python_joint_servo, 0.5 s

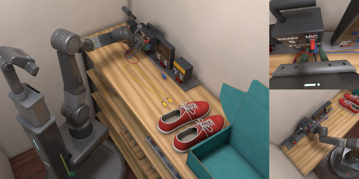R joints -3 14 97 -34 31 48, 597 -93 66, 66 -26 -71, -38 -93 -2, 34. Torso joints 249. Camera -485 -848 1110, 54 42 -73, 59 -81 -3
arm.servo_j([-0.046, 0.250, 1.691, -0.587, 0.541, 0.846])
arm.gripper.move(0.034)
torso.move(0.249)

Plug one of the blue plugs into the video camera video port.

arm.servo_j([-0.065, 0.216, 1.712, -0.605, 0.569, 0.879])
